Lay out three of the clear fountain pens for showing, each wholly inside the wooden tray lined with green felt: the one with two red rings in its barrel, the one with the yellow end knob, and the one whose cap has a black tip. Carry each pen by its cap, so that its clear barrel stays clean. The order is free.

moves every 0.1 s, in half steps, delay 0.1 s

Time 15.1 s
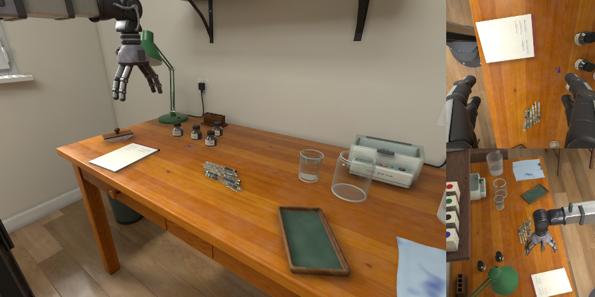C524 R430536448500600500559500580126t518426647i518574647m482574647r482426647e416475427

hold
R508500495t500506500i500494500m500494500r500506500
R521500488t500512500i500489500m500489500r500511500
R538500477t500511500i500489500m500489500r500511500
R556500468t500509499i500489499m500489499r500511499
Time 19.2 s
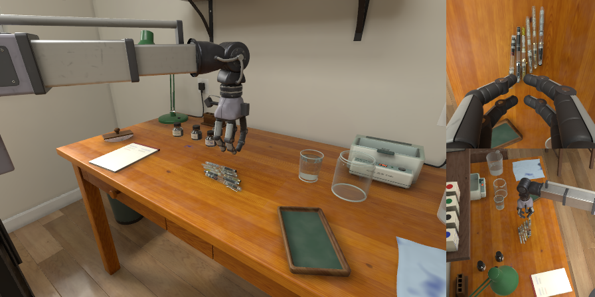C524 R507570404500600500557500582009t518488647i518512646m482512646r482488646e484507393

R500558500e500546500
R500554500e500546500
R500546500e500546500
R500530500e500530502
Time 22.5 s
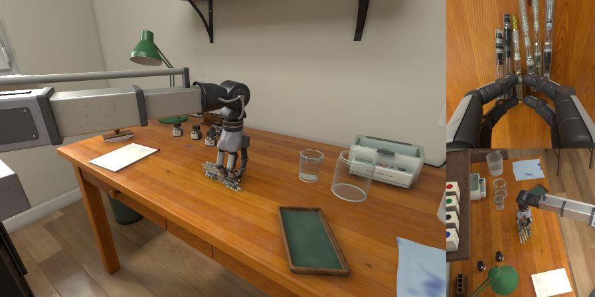C524 R508592406500600500558500581007t518489645i518511646m482513646r482488646e486531395

Rt500494502r500497501
Ri500505501r500497501
R500504498t500494503i500505502r500497501
R498510498t500493503e498510500
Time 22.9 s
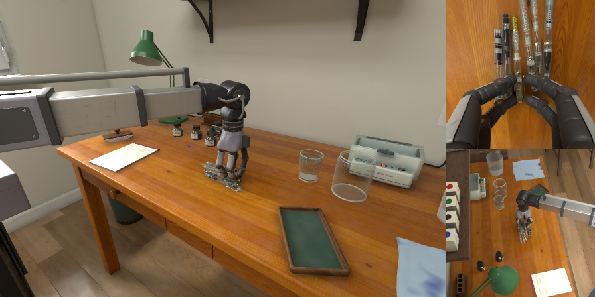C524 R508592406500600500558500581009t518488645i518513645m482514646r482487646e486531395

R498518498i500506503r500496502e496518500
R500520500t500491503e496516500
Rt500498501r500498501
R500502500500500500500i500503501m500501500r500498500
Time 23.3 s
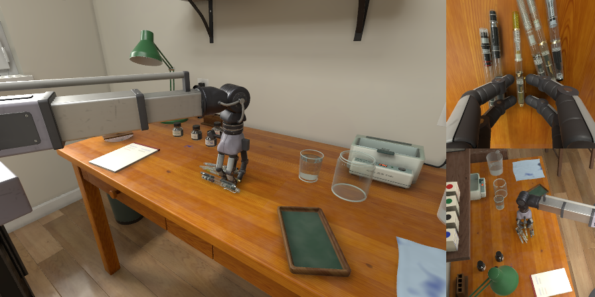C524 R508594406500600500558500581017t518483647i518516647m482515646r482485647e486533395

hold
Rt500499500
Rt500499500
Ri500501500
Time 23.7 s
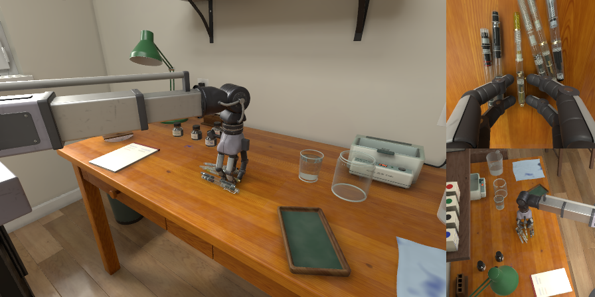C524 R508594406499600500558500581018t518483647i518517647m482515646r482484647e486533394

Rt500500501
Rt500501500i500501501
R502504502
R502506502i500500501
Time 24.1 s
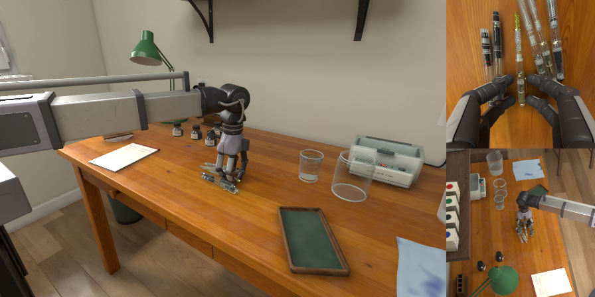C524 R508594406499600500558500581018t518483647i518517647m482515646r482484646e486533394

hold
Rt500501500
Ri500498500m500499500r500501500
Rt500506498i500492498m500493498r500507498
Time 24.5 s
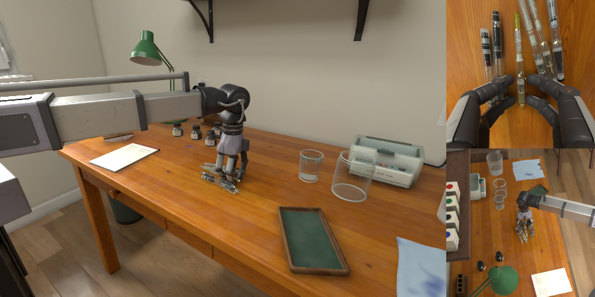C524 R508594406499600501558500581018t518483647i518517646m482515646r482484646e486533394

Rt500511496i500485495m500486495r500514495
Rt500515494i500480492m500481492r500519492
Rt500510497i500487495m500487495r500514495
Rt500505498i500493497m500493497r500508497
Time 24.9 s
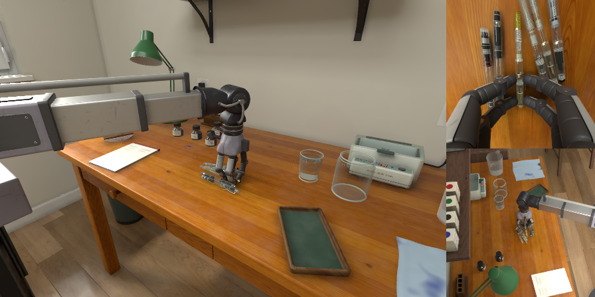C524 R507595406499600500558500581006t518488645i518510644m482510644r482489644e486534394

Rt500504499i500494498m500493498r500507498
Rt500502500i500496499m500496499r500505499
Ri500497499r500505499
Rm500497500r500504499
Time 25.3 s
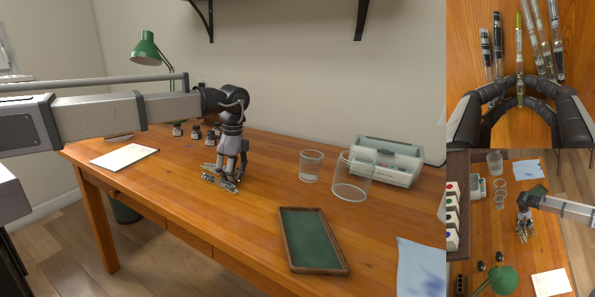C524 R507595406500600500558500581006t518488645i518511644m482510644r482488644e486534394

Rt500502500
Rt500501500
Ri500498500
Rm500498500r500504499
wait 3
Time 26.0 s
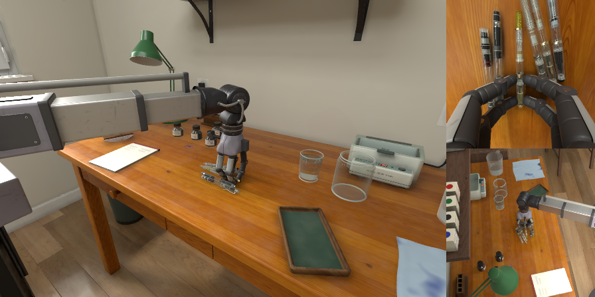C524 R507595406500600500558500581007t518488645i518511644m482510644r482488645e486534394

R502500502
R502488502e498486502
R502472502e498470502
R500456500m500497499e498458502
R500454500r500503499e498454500
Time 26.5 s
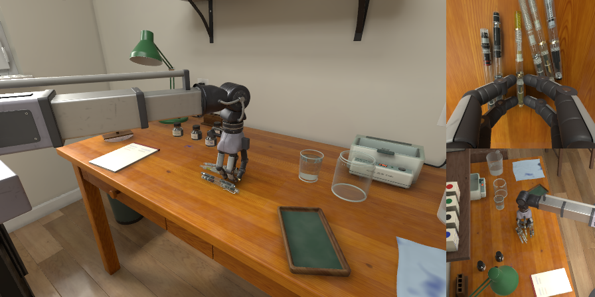C524 R508592406500600500558500581008t518487645i518512645m482511645r482488645e486531395

R500464500e498464500
R500482500m500496498
hold
hold
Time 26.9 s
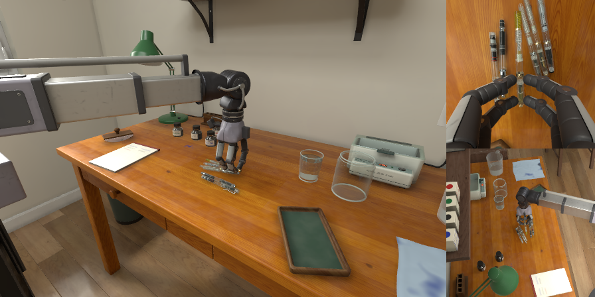C524 R508585406500600500558500581008t518487645i518512645m482511645r482488645e486524395

Rm500497499
hold
R502500498
R510500477500510500500
